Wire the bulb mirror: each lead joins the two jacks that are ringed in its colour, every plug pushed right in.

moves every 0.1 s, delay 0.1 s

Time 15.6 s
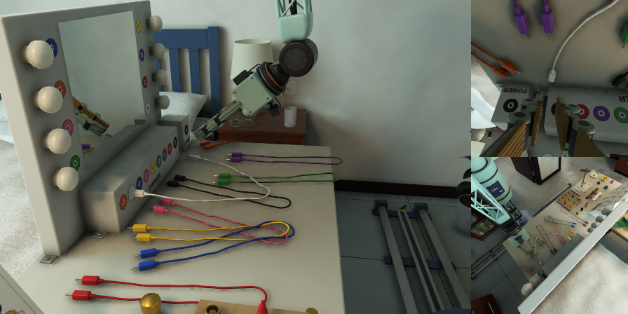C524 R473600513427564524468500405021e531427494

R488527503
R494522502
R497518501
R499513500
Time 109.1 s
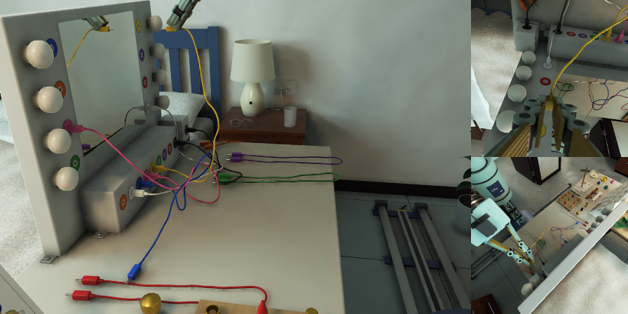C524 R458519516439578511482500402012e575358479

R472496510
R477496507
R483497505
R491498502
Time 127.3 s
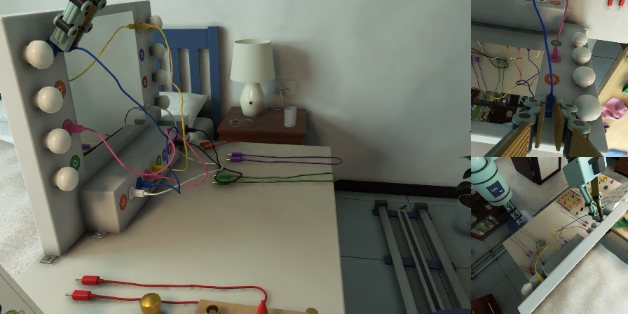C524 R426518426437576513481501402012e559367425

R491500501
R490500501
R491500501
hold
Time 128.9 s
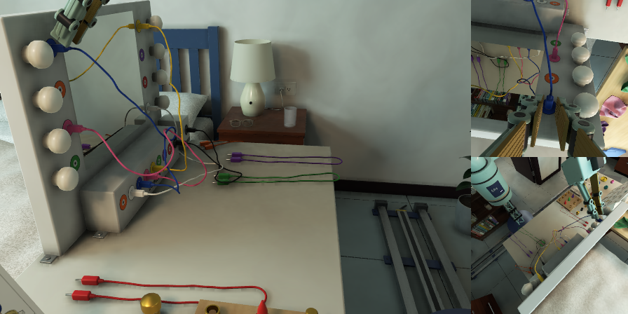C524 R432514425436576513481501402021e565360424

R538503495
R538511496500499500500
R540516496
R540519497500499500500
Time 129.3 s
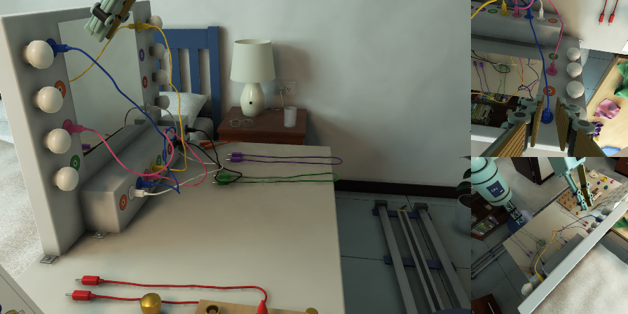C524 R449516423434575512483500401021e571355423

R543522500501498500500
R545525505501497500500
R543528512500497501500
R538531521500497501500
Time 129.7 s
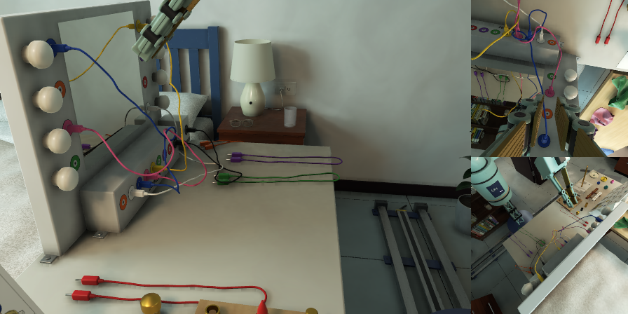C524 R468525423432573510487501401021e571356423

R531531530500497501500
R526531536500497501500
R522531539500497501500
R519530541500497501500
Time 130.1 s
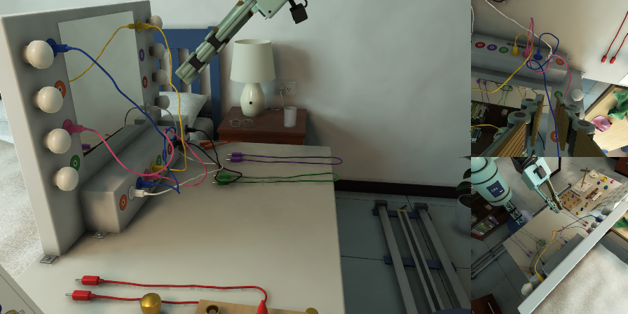C524 R481538436429570506491500400021e560364435

R518530542500497502500
R518531541500497502500
R518534538500497502500
R518536536500498502500
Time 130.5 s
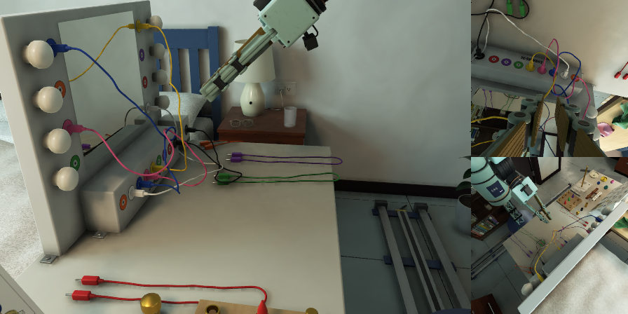C524 R489552454427568502497500400021e548378455

R516539533500498502500
R515541529501497502500
R515544526501497502500
R514546523500498502500
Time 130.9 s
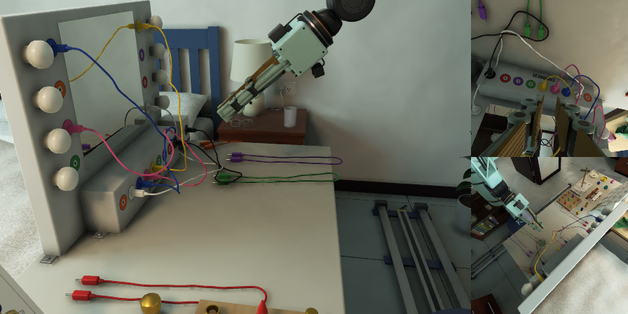C524 R497572469425566499501500400021e537401476

R512545518500499502500
R510540513500499501500
R507528508500499501500
R505516505
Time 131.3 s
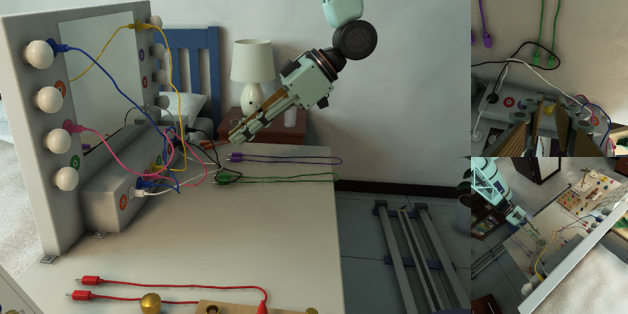C524 R501588475423564498503500400021e531423490

R502507501
hold
hold
R499501501
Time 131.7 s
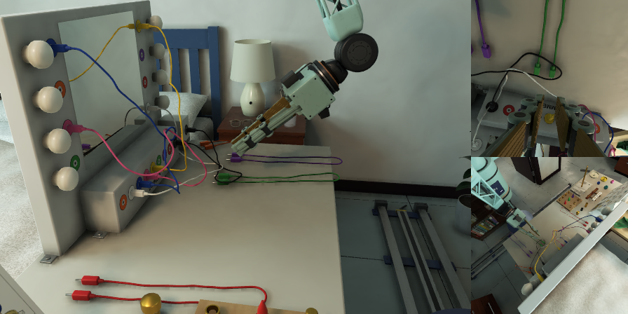C524 R502591476423564498503500400021e530426491

R496506502
R492512504
R485522507
R481530508
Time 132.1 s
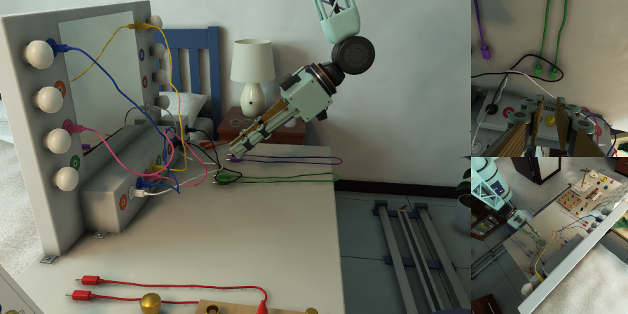C524 R500594477423564498503500400021e529430492

R484529501
R491522494
R496517493
R498515495
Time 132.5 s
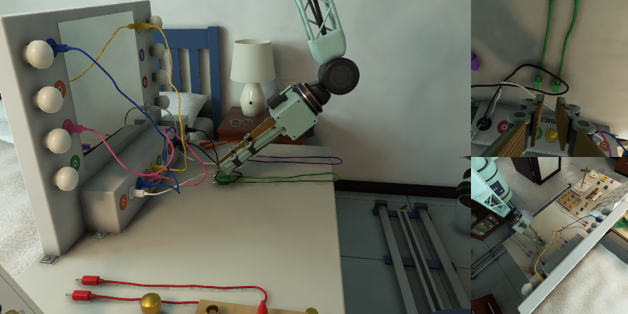C524 R494606477423564497504500400021e525441490

R500512498
R500509500
R500507500
hold
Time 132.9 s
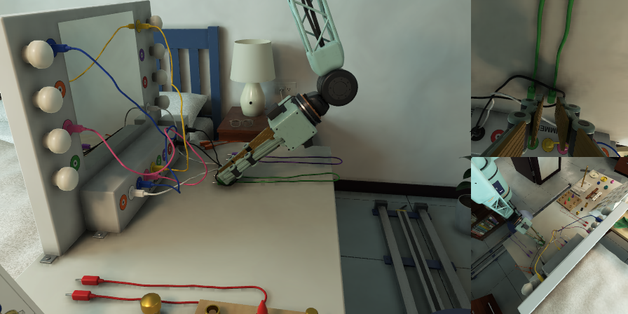C524 R493611476423564498503500400021e524445490

hold
R500500501
R500500501500499500479
R500500500
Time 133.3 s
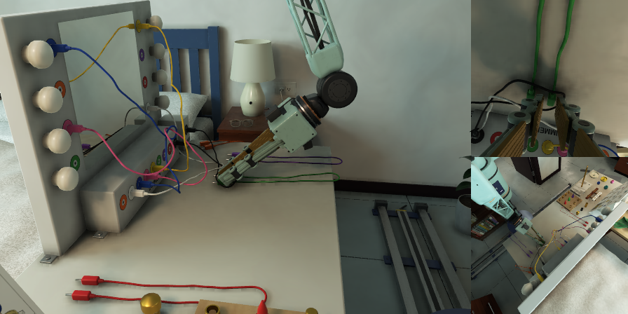C524 R493612476423564497504500400021e524445490

hold
hold
hold
hold
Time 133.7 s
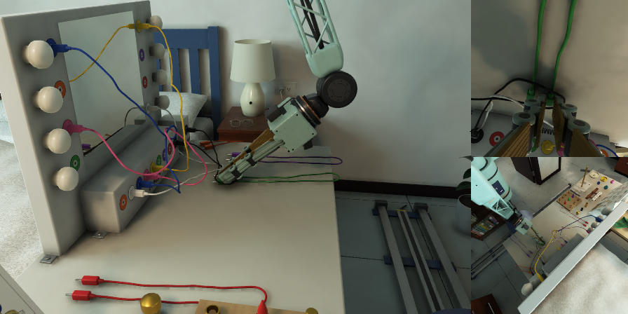C524 R493612476423564497504500400012e524445490

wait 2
R505500501
R511499502
R517498503
R520496504
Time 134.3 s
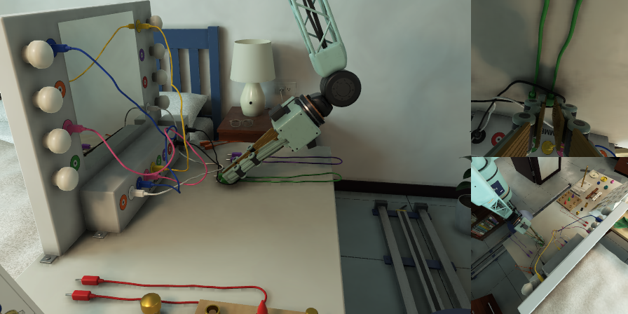C524 R498611477423564497504501400012e525446493

R518488504
R513478505
R509472504
R507471503
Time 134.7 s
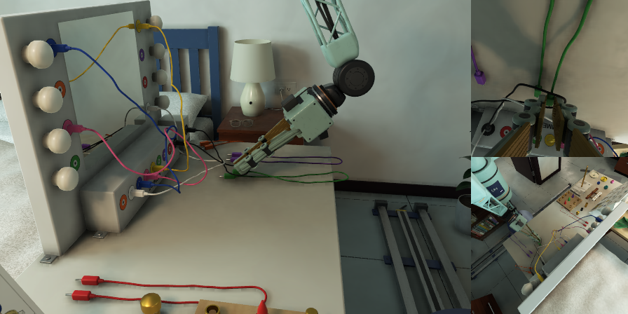C524 R504602479423564497504501400012e528439498

R505477503
R503485502
R501494501
hold
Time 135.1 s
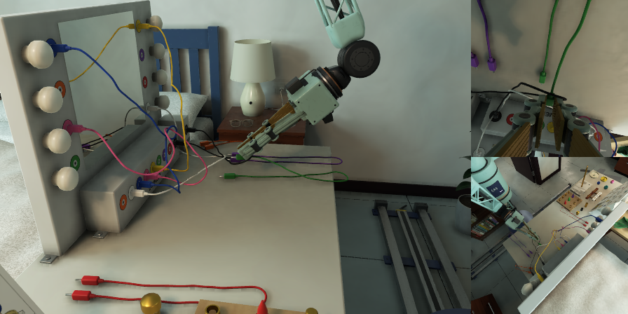C524 R506595479423564497504500400012e531431499

hold
R493496499500501500500
R486492498500502500500
R474487496500505499500
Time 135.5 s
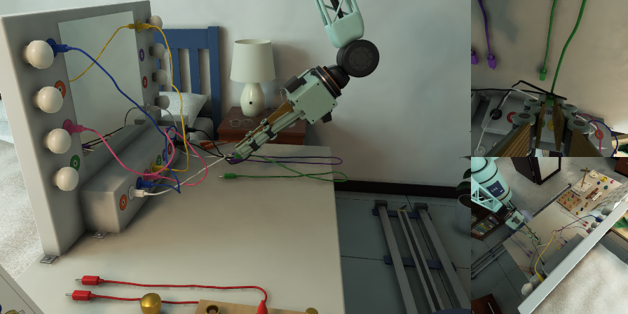C524 R502593479423564498502500400012e531429496

R464485496501507499500
R455488495501509499500
R449494497501511500500
R446501498502511500500
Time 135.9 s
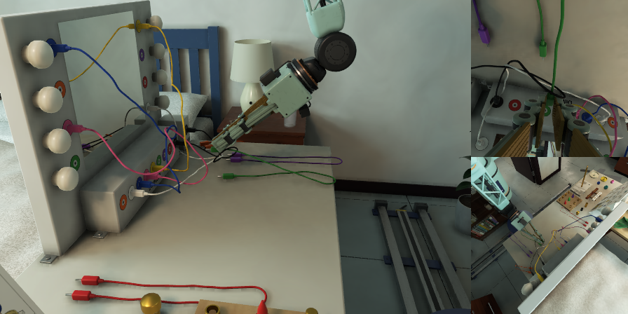C524 R484589478423564506491499400012e529419478

R448506498502510500500
R459512499501507500500
R470517500
R481517501
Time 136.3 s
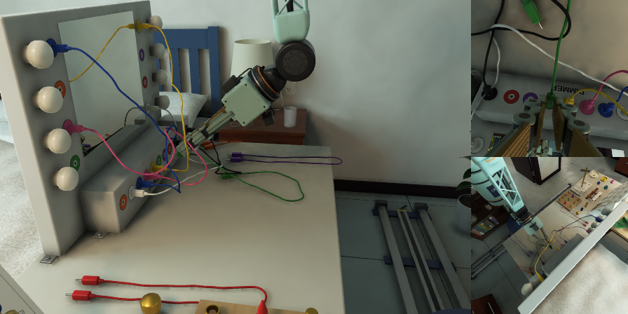C524 R465594478425564514482501402012e525422467

R489515501500501501500
R495508501
R499503500
hold
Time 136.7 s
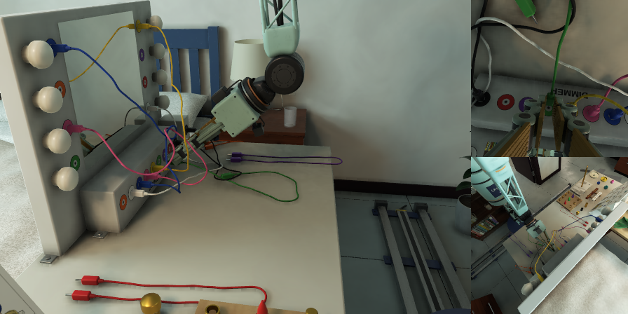C524 R462598478424563515481500402012e523427466

hold
hold
R498500501
R496500501
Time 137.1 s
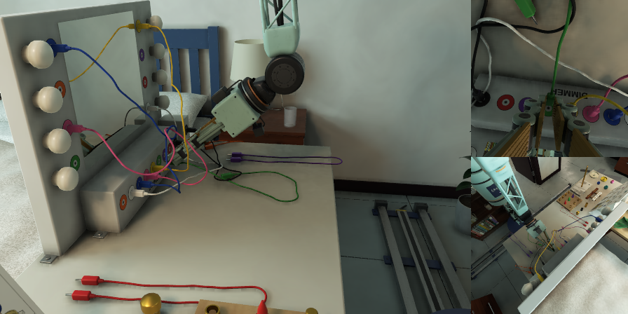C524 R462598478424563515481500402012e523427466

R494501500
R494500500
R495500501
R496500501
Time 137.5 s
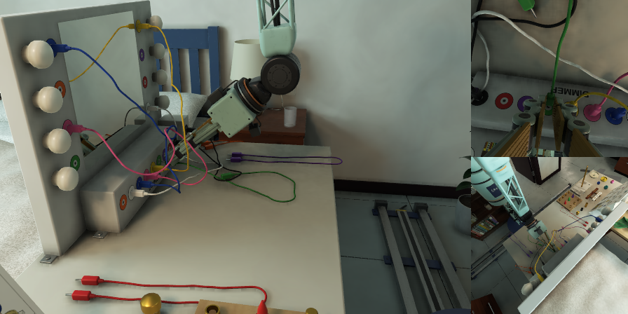C524 R460598478424563515481500402012e523427466

R495500501
R495500501
R495500501
R494499501
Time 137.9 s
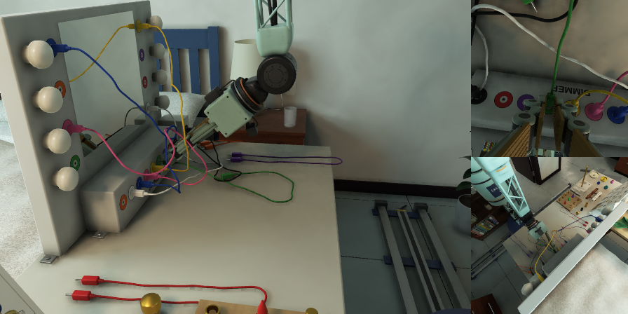C524 R458598479424564515481500402012e523426466

R492499501
R491499502
R492500501
R490500502
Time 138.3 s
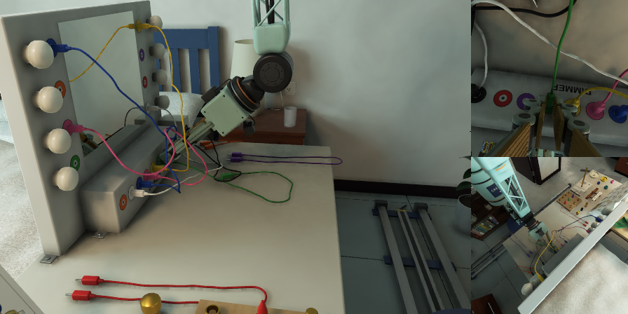C524 R457598479425565515481500402012e523426466

R488500502
R488500502
R488500502
hold
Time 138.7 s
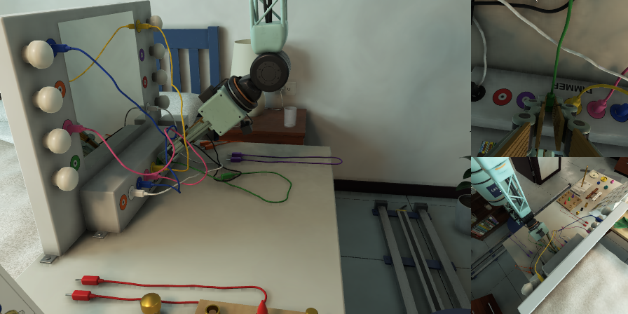C524 R455598479425565515481500402012e523425466

hold
R496500501
R499500500501500502510
R500500500501500502509
